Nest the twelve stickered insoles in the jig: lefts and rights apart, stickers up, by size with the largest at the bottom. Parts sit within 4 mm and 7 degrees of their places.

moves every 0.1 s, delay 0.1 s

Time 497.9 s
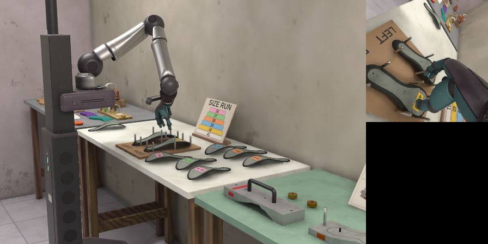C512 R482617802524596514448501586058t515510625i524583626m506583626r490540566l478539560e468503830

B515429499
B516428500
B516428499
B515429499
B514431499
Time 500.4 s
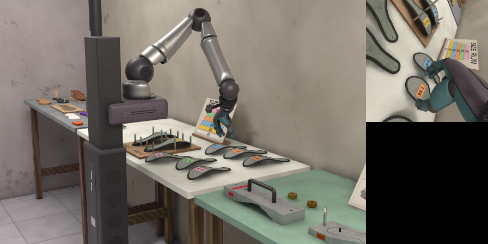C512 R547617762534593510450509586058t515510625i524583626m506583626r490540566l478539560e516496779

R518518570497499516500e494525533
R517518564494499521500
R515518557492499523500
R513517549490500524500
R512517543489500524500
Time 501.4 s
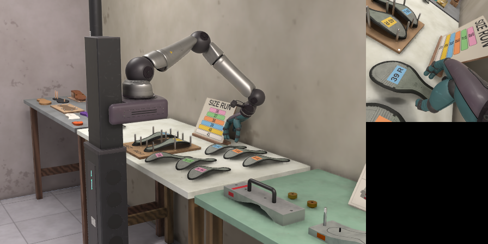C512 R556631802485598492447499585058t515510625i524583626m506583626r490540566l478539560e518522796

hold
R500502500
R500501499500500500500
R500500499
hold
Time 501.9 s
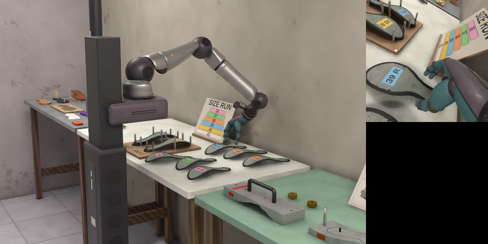C512 R556634804479597488448499585058t515510625i524583626m506583626r490540566l478539560e520527796

hold
hold
R500499499
R501499499
hold
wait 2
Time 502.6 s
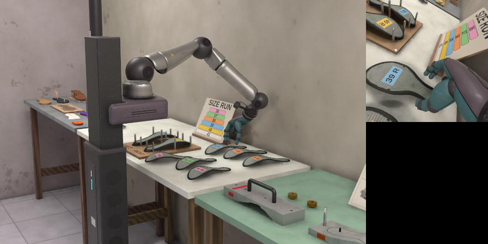C512 R557634804479597488448499585058t515510625i524583626m506583626r490540566l478539560e520527796

R499507500
R499515500
R499519500
R500517500t500505500i500497500m500495500
R500511500
R500506500i500496500m500494500
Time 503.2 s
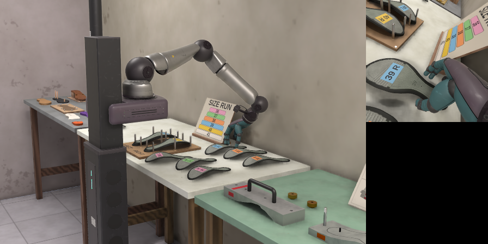C512 R557639805479597488448499585056t515511625i524583626m506582626r490540566l478539560e521530796

R499503499t500504500i500495500m500494500
Rt500504500i500494500m500494500
Rt500504500i500497500m500494500
Rt500505499i500497499m500498499
Rt501515497i499493498m500494497r500500498l501501498
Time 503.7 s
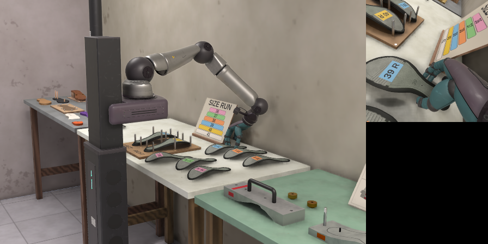C512 R557640805479597488448499585045t515515625i524577626m506574626r490540566l478539560e521532796

Rt501525494i499488497m500490496r500500497
Rt502526494i499487498m500488496l501501497
Rt502526494i499486498m500487497r500500497
R500499499500500501500r500500497l501500498
Rm499487496r500500497l500500498e507495490
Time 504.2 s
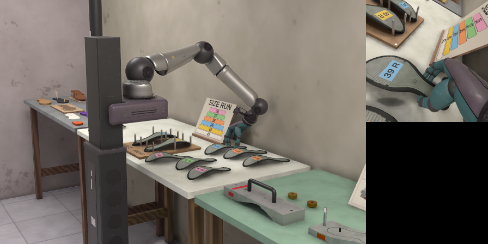C512 R557640805479597488448499585042t515517624i523576625m507573625r490540562l479540556e521532796

R500500499r500500497l500500498e513488480
Re518483471
Rm500488496r500501497l500501498e520482466
Re519483464
Re520486461
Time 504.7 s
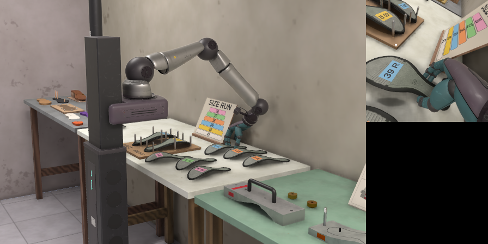C512 R557641805478597488448499585042t515517624i523575625m506573625r490541558l478541553e526528789

Rr500501499l500501498e519490462
Re518492461
R500492499e512489468
R500483499r500501499
R500471499500502499500
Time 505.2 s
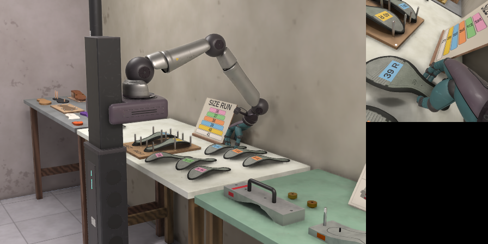C512 R557640805478597488448499585042t515517624i523575625m507573625r490542557l478542551e533523775

R499461499500505500500
R499460498500511500500
R499464497500517500500
R498471496500523500500
R497478496500526501500e490470484
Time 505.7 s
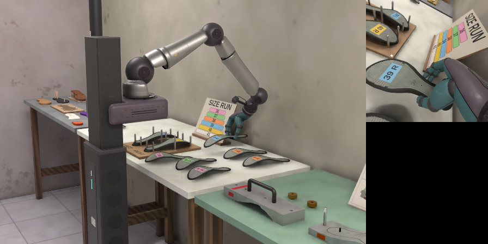C512 R557627804478597491458499591042t515517624i523575626m507572625r490542556l478542551e530511771

R495482496500527501500e491472483
R494486496500527501500
R492488496500527501500
R490489497500528501500t503527494r499501500
R489490497500528500500
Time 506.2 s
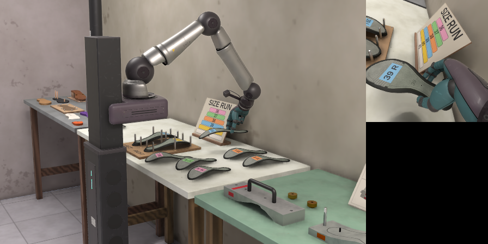C512 R555621804475597499493499600042t515517624i523575626m507572625r490542556l478542551e526500765

R488491497500528500500
R486492497500527500500
R485493498500527500500
R483493498500527500500
R481494499500527501500
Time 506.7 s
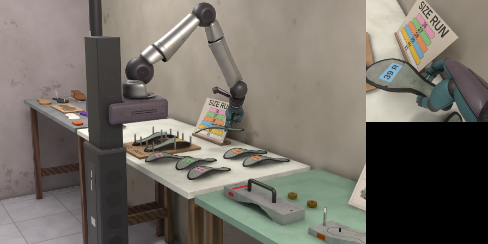C512 R550618803476597508529499596042t516517624i523575626m507572625r489543556l478542551e521491760

R480494498500527501500
R479495499500527501500
R477495498500528501500
R476495499500528500500
R474496499500528500500
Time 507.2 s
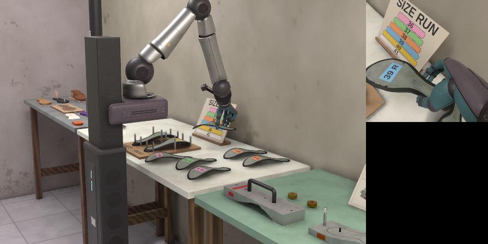C512 R543616804480597517561499579042t516517624i523575626m507572625r489543556l478542551e516484757

R474496499500528500500
R473497498500528500500
R473497498500528500500
R472497498500528500500
R471497499500528500500
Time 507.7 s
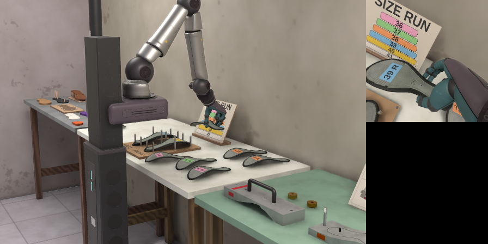C512 R533615804487596523585499552042t516517624i523575626m507572625r489543556l478542551e506480768

R469497498500528500500
R468497498500528500500
R467497498500528500500
R467498497500528500500
R466498497501528500500
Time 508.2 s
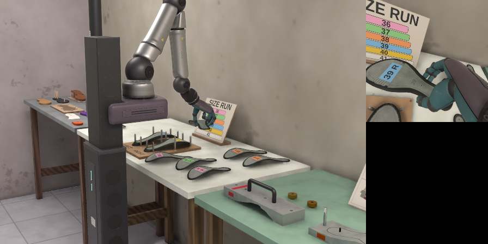C512 R522614804496596526598499518042t516517624i523575626m507572625r489543556l478542551e491478782

R465499497501528500500
R464499497501528500500
R463499496500528500500
R462499495500528500500
R462500495500528500500
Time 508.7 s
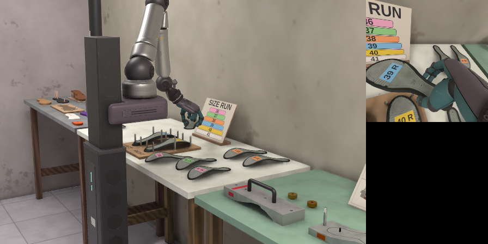C512 R509614804506596527598499482042t516517624i523575626m507572625r489543556l478542551e472478792

R461500495500528500500
R461501494500528500500
R461501493500528500500
R461502492500528500500t501527493i500487497m499489497
R460503490500528500500
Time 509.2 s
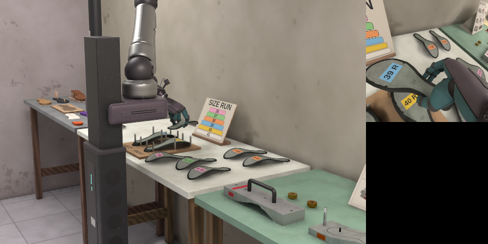C512 R495614802516596523585498448042t516517624i523575626m507572625r489543556l478542551e460478794

R460503490500528500500
R462504489500527500500
R464505489500526500500
R471507490500522500500
R478507492500516500500
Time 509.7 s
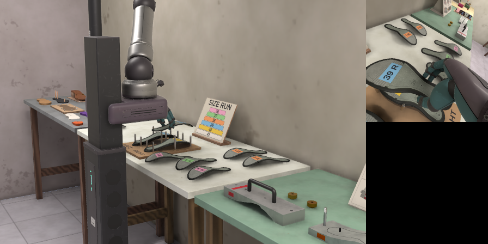C512 R480615799524596516562498421042t515517624i524575625m506573625r489543556l478542551e458481797

R487506494500510501500
hold
hold
R499500498501501500500
Re495501500
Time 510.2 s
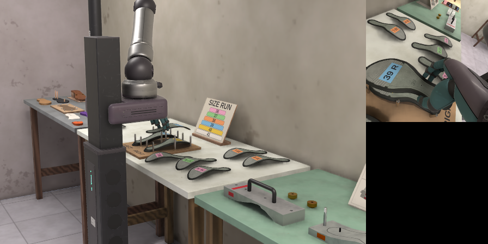C512 R476617797525596513552498415042t515517624i524575625m506573625r489543556l478542551e458483800

Rt503527494
hold
hold
R500504499501500499500
R499510498502500499500t503523495i499489498m499491498
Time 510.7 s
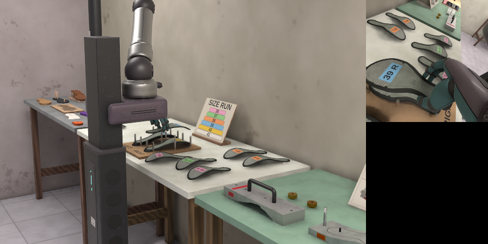C512 R476617797525596514552499414042t515517624i524575625m506573625r489543556l478542551e457483800

R499516498503500499500t503520496i499491499m499492498
R499520499503500499500t502518497i499492499m500493499
R499522499t501516497m500494499
R500524499t501515497
R500526499t501514498i499492499
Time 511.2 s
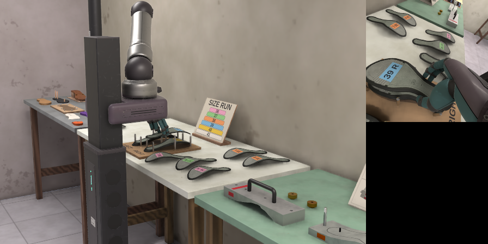C512 R476624797526595516552500414043t516517624i524576626m506573626r489543556l478542551e455488805

R500527499
R500522498t500513498i500493499m500494499
R500515499t500510498i500495499m500496499
R500509499t500504500i500498500m500499500
R500505499t500499500i500501500m500501500
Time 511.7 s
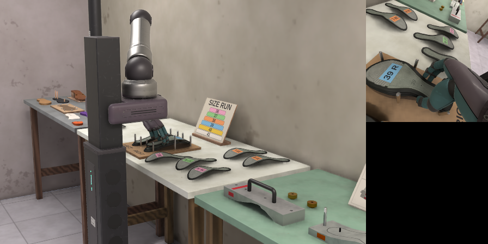C512 R476633797526595516552501414044t516516624i524576626m506573626r489543556l478542551e453497811

Rt500497500i500503500m500503500
Rt501496500i500505500m500505500
Rt500493500i500507500m500510500r500498503l501498504
Rt499496500i500504500m500507500r500499503l500499503
Rt499499500r500498506l501498505
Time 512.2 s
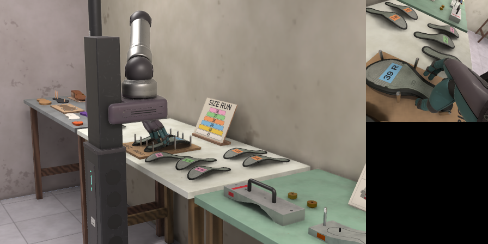C512 R476634797526595516552501414058t516510625i524583626m506582626r490542558l478540553e452498812

Rr500499504l500499503
R500498499l500500503
R500491499r500500502l500500503
R500481499r500500502l501500502e502482487
R501469501500499500500r500500502e505470477
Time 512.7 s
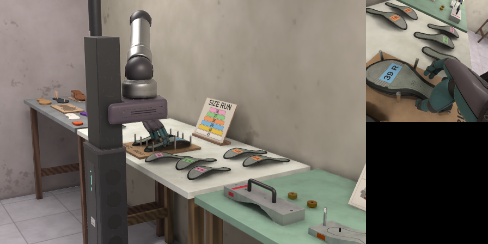C512 R476633797526595516552501414058t515510625i524583626m506583626r490541563l478539558e452498812

R502460505500497500500r500500502l501500501e506463470
R507460516501491500500
R513466526502485499500
R520475531503479499500
R527482531503476498500
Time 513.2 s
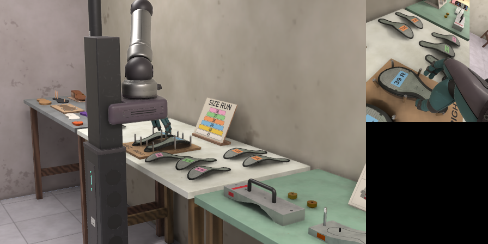C512 R478619802524595520560501420058t515510625i524583626m506583626r490541566l479539559e455485802

R533487525503474498500
R539491518503473497500
R544494510502473496500
R547496503502474495500
R550497496500474495500
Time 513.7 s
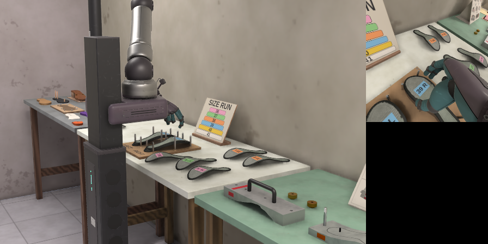C512 R491615811519593530583501445058t515510625i524583626m506583626r490541566l479539559e456481797

R553499490499474494500
R555500484498474494500
R556501480498474494500
R557501477497475494500
R557502474497475494500
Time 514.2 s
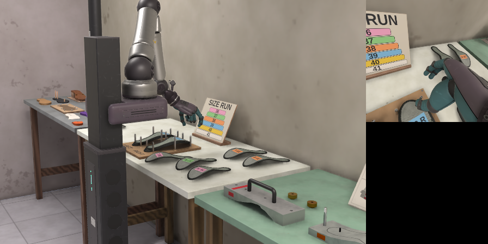C512 R512615808515593534597493476058t515510625i524583626m506583626r490541566l479539559e463483799

R557503471496475494500
R556503469496474494500
R555503468495474495500
R554503467495474495500
R553503466494474495500e557512471
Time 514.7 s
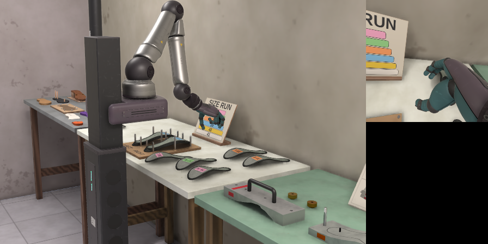C512 R534616798511594533598485510058t515510625i524583626m506583626r490541566l479539559e488488796

R552503466494474496500e550512470
R551504466494474496500
R549504466494474497500
R547504466494474498500
R545504467493474498500
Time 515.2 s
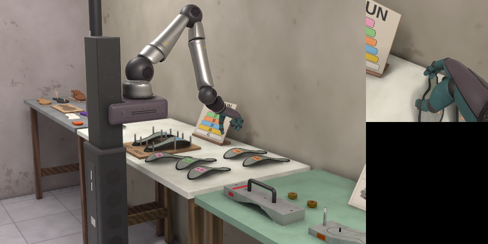C512 R554617785505596528588482543058t515510625i524583626m506583626r490541566l479539559e508492784

R543504468493474499500
R541505468493474499500e529521480
R540505469494474500500
R538505470494474500500
R536505472495474501500
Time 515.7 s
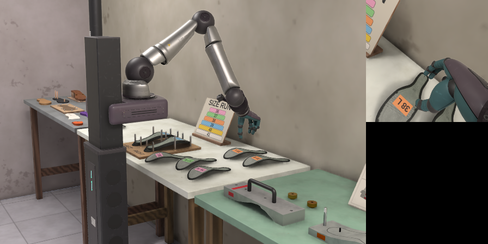C512 R571619774498598521568486572058t515510625i524583626m506583626r490541566l479539559e521499775

R533505474495474501500
R531506475495474502500
R529506476495474502500
R527507477496474503500
R525507479496474503500
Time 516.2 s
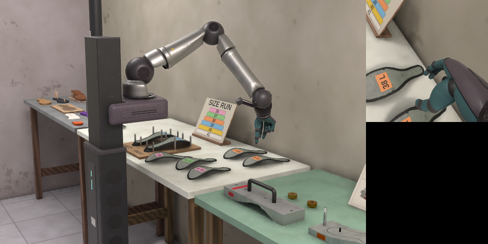C512 R584622764490599512539493592058t515510625i524583626m506583626r490541566l479539559e530510768

R523508481497474503500
R521508483497474503500
R518509484497474503500
R516509486497474504500
R513511488498474504500
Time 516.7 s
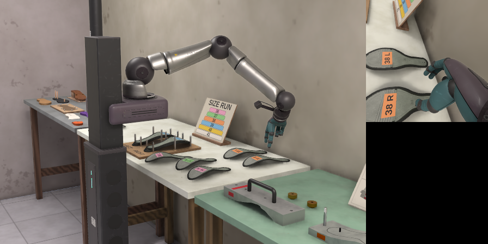C512 R592625756483599503506498600058t515510625i524583626m506583626r490541566l479539559e538524761

R511512491498474505500
R508514493499475504500
R505516495499476504500
R502517497500481503500
R500516498500486502500
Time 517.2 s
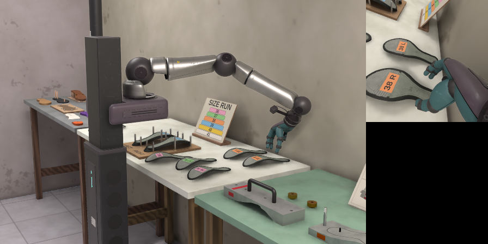C512 R596630753478597494472500596058t515510625i524583626m506583626r490541566l479539559e543541753

hold
hold
hold
R499500500
R499500500500500500500
hold
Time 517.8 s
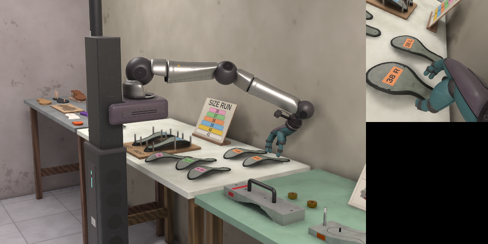C512 R596634753477597492463499593058t515510625i524583626m506583626r490541566l479539559e543549750

hold
R499507500
R498515500
R498519500
R498517500t500505500i500496500m500494500
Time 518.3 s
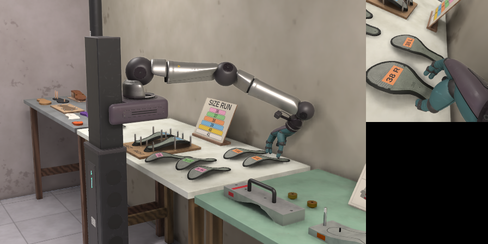C512 R596635753477597492463499593058t515510625i524583626m506583626r490541566l479539559e543551749

R499511500
R499507500i500496500m500494500
Rt500504500i500494500m500494500
Rt499504500m500494500
Rt499499500i500499500m500494500
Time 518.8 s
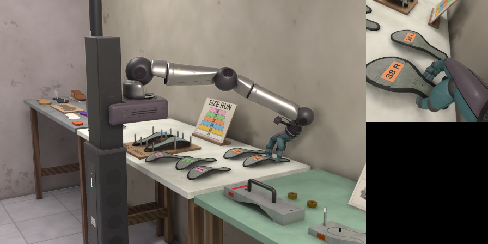C512 R596640753477597492464499593047t516515625i524578626m506576626r490541566l479539559e543555748

Rt500505499i499497499m500497499
Rt501516497i499492498m500494497r500500498l500500498
Rt502526495i499488498m500490496r500500497
Rt502527494i499487498m500489496l501500497
Rt502527494i499486498m499487496r500500497
Rm499487496r500500497l501501498
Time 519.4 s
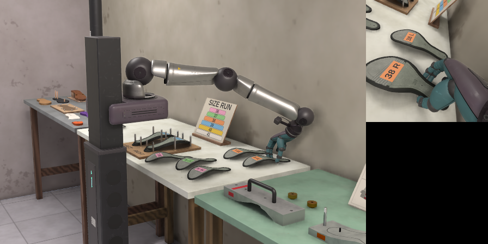C512 R596641753477597492464499593042t515517624i524575625m507573625r490541563l479539557e543556747

Ri499486497l501500498
R498500500r500501497l500500498
R498500501
Rr500501497l500500498
hold
hold
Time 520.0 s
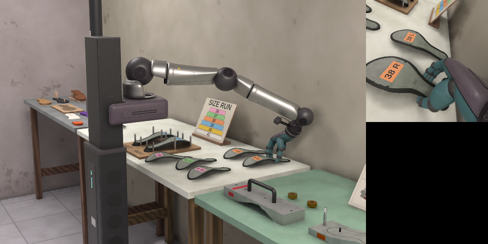C512 R596641753477597492463499593042t515516624i524575625m506572625r490541558l479540553e543555748

R498499500r500501498l500501499
Re501497496
Re501494492
Rt503528493r500501499l500501499e501493489
Re502494487
Re502495486
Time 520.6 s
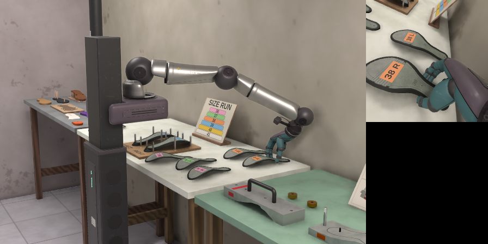C512 R596641753477597492463499593042t515516624i524575625m506572625r490543556l478541551e543554746

Re501494484
Re501495483
R499495500
R499487500
R498477501500501500500
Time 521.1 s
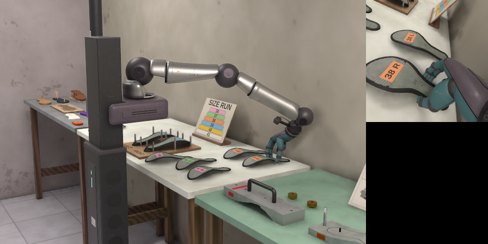C512 R596640753477597492463499593042t515517624i524575625m506572625r490543555l478541551e544551741

R497470504500503500500e499465500
R494468508500508500500
R489472515500515500500
R484478520500521501500
R481483524500525501500
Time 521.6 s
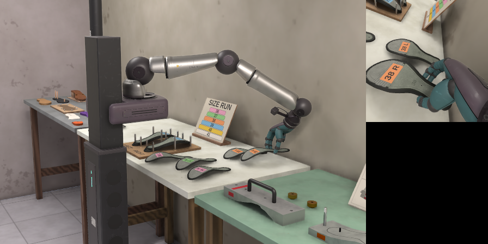C512 R594630755477597494472499596042t515517624i524575625m506572625r490543555l478541551e543538741

R479486524500527501500
R478487523500528500500
R477488522500528500500
R475489522500528500500
R474491522500527501500
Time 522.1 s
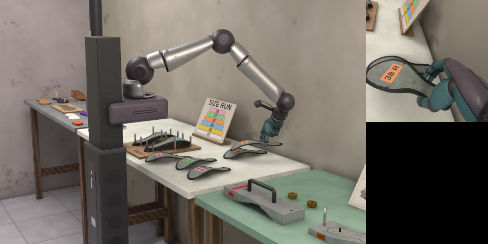C512 R587626765476597503508499600042t515517624i524575625m506572625r490543555l478541551e539517744

R473491522500527501500e481462503
R472492521500527501500e480464501
R471492520500528500500e479465499
R470492519500528500500e479467499
R469492518500527500500e480469497
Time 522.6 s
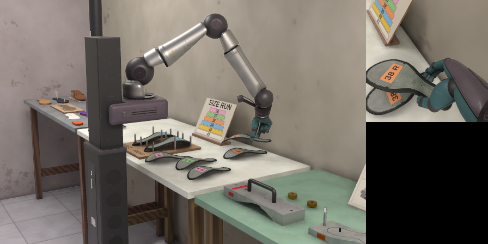C512 R577623773478597512543499590042t515517624i524575625m506572625r490543555l478541551e532502746

R468492517500527501500
R466493517500527501500
R465493516500527501500
R463494515500527501500
R462494515500527501500
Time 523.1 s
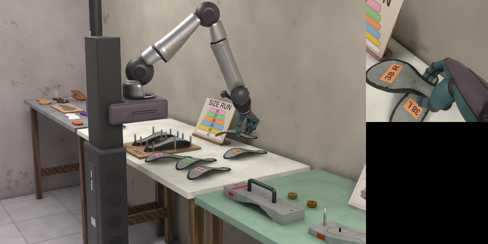C512 R565620781483597519572499569042t515517624i524575625m506572625r490543555l478541551e524491744

R461495514500528501500
R460495514500528501500
R460495512500528500500
R459495511500528500500
R459495511500528500500
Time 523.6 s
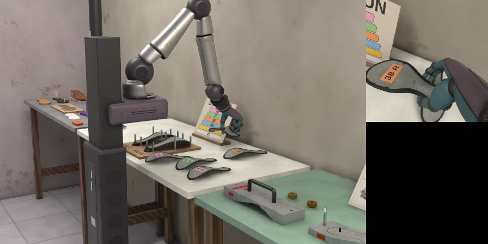C512 R550618787490596525592499539042t515517624i524575625m506572625r490543555l478541551e516484755

R458495510500528500500t504527494m500489497
R457495509500528500500
R455495509500528500500
R454496508500528500500
R453496508500528499500
